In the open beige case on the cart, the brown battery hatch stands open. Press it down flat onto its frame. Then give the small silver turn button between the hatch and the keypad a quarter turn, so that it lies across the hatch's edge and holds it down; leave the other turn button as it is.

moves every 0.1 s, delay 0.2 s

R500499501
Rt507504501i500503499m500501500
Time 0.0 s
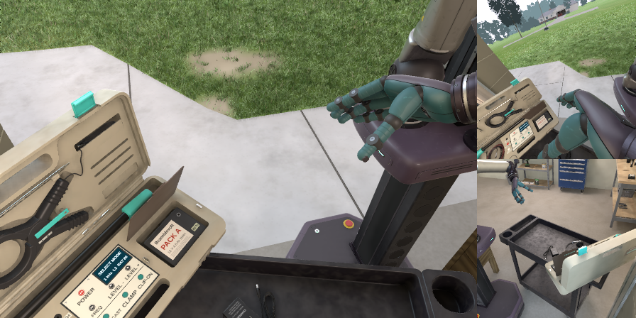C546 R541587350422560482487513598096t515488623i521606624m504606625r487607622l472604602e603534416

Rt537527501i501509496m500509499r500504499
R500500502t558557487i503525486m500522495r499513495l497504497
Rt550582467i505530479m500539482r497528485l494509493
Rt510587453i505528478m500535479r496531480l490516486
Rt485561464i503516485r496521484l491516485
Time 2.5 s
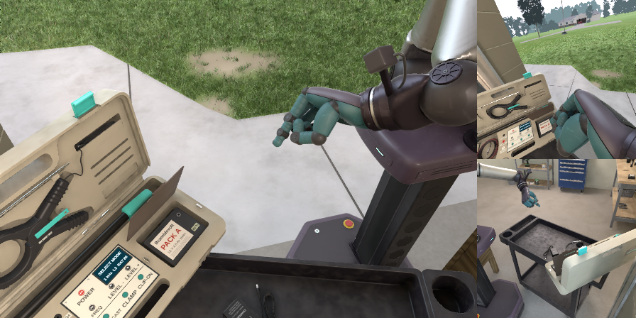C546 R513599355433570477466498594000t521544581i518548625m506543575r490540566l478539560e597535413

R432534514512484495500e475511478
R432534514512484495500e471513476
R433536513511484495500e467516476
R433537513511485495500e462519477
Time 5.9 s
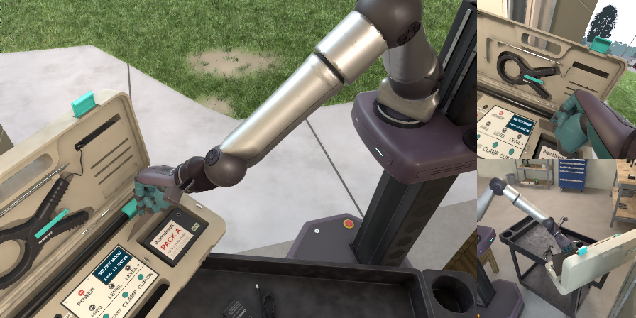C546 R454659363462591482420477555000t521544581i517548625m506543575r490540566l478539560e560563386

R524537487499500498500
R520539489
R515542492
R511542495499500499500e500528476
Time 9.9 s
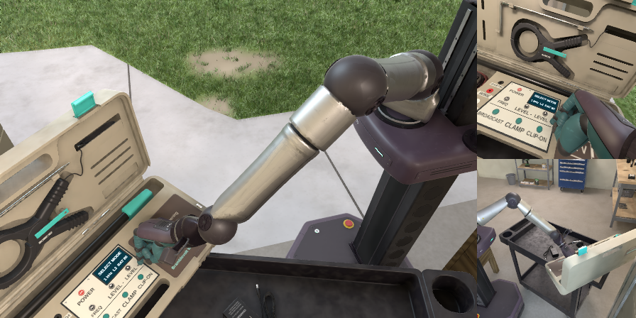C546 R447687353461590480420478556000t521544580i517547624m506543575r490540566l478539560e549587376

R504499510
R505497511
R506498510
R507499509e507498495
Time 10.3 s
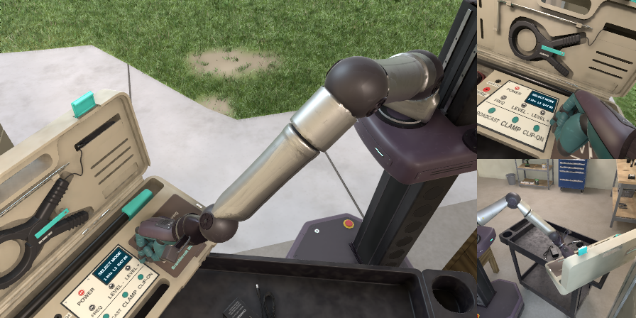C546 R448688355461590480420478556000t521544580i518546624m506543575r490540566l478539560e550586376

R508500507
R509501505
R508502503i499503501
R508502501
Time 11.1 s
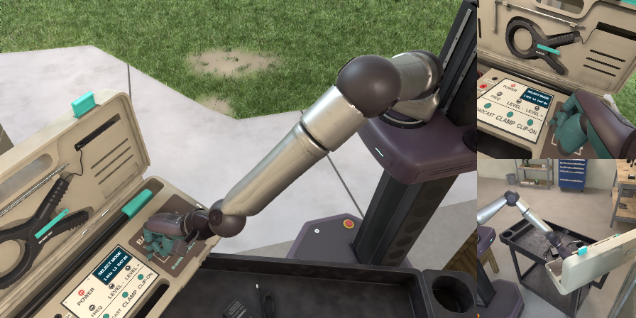C546 R452688357461590480420478556000t521544580i517546624m506543575r490540566l478539560e554585373

hold
Ri499505502
hold
hold
R501498501i499503501
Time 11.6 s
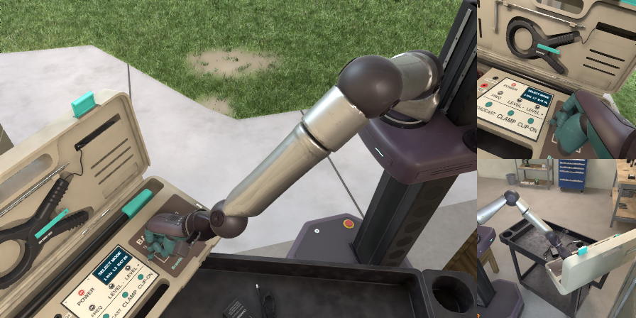C546 R452688357461590480420478556000t521544580i517548625m506543575r490540566l478539560e554585373

R502493501
R505481501500500499500
R509469501
R517454500500500499500i500498499
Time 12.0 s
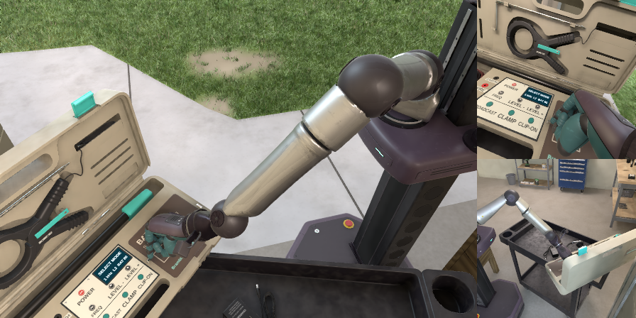C546 R452687357461590480420478556000t521544580i517551625m506543575r490540566l478539560e554583374

R526446501500500498500i500497499
R535442502e528447523
R543444505500499497500i500499500e533447525
R545453506500499497500e533454523
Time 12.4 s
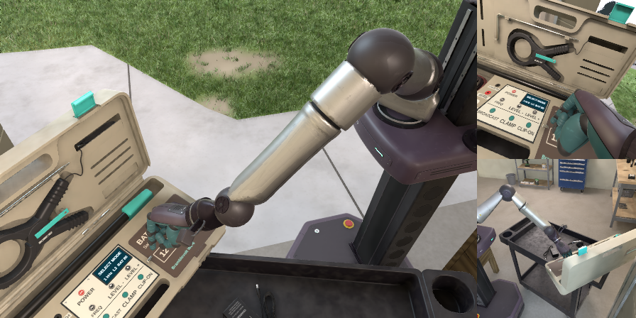C546 R458673357462591480420479556000t521544580i517549625m506543575r490540566l478539560e560569380

R541464506500500497500e529463522
R528478505e519477515
R516489503501500498500
hold
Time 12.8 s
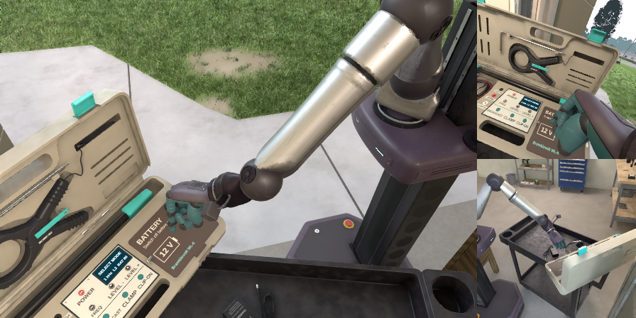C546 R471659358465591480419481555000t521544580i517548625m506543575r490540566l478539560e570556387

hold
R501499502500500500500
hold
hold
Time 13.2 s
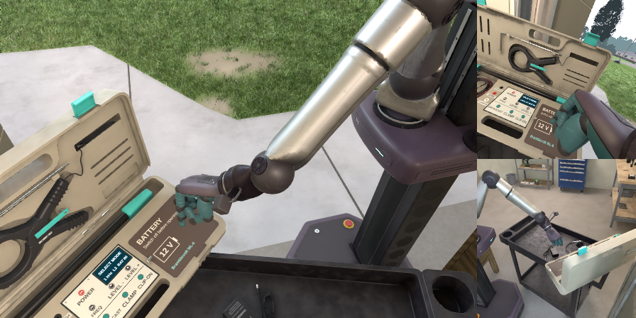C546 R473657358466592481419482555000t521544580i517548625m506543575r490540566l478539560e570555388

hold
Rt500500502i500503501
Rt499498518i499517504m500501511r500499505l500499501
Rt496481538i500537504m498512532r499502526l501497514
Rt495458540i502547500m498541547r498529551l499510538
Rt495448524i504535497m498554538r498557549l495544546
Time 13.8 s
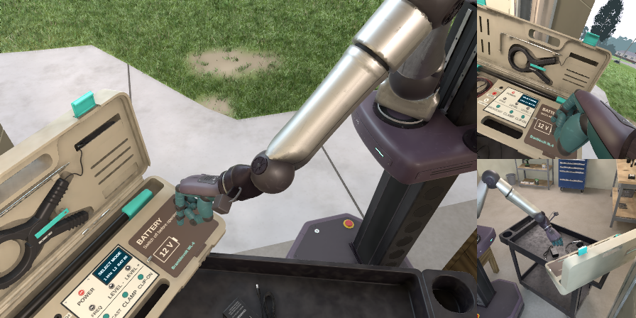C546 R473657358466592481419482555000t520541600i516565628m506544588r489538575l478537563e570555388

Rt498463506i504523495m500544517r499558528l493563528
Rt499481498m500524502r499540504l496554504
Rm500513499r500518498l500523495
Rr500508498l501508496
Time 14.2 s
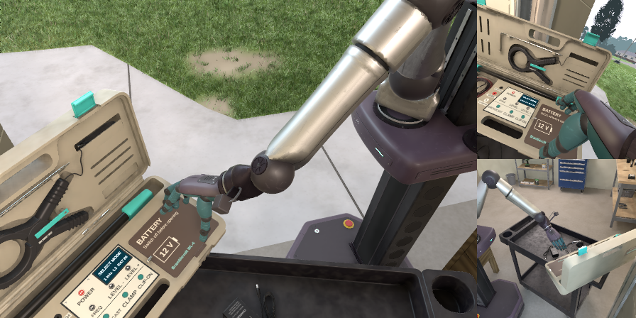C546 R473657358466592481419482555093t516491624i520600626m504599626r488599623l472595607e570555388

Rl500504498
Rl499504498
hold
hold
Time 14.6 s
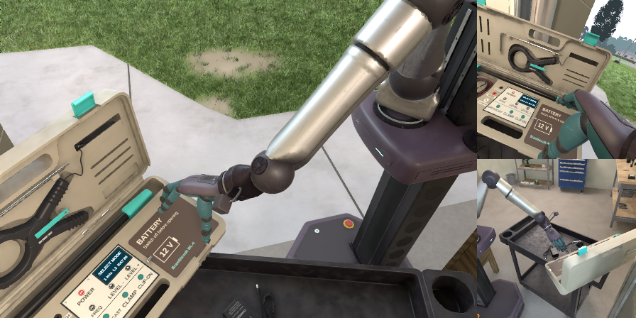C546 R473657358466592481419482555096t515488623i521601626m504606625r488606621l472604602e570555388

hold
hold
hold
hold
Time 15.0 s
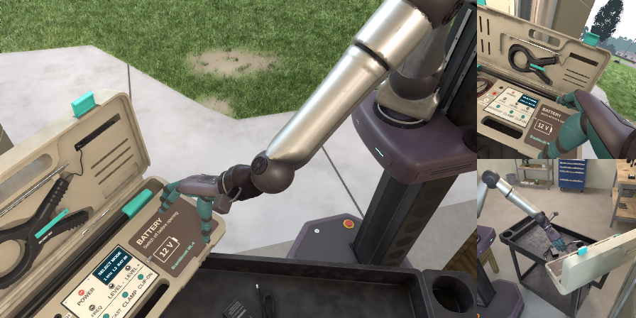C546 R473657358466592481419482555096t515488623i521601626m504606625r488607621l472604602e570555388

hold
hold
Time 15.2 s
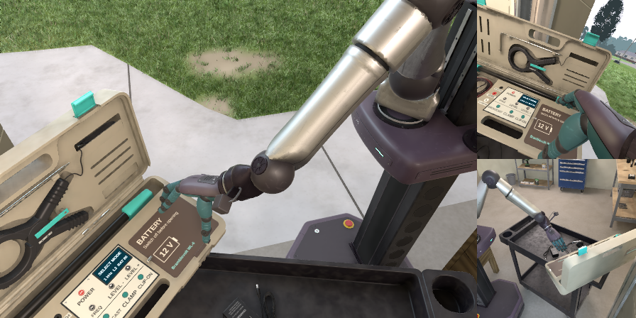C546 R473657358466592481419482555096t515488623i521601626m504606625r488607621l472604602e570555388

hold
hold
hold
hold
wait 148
done
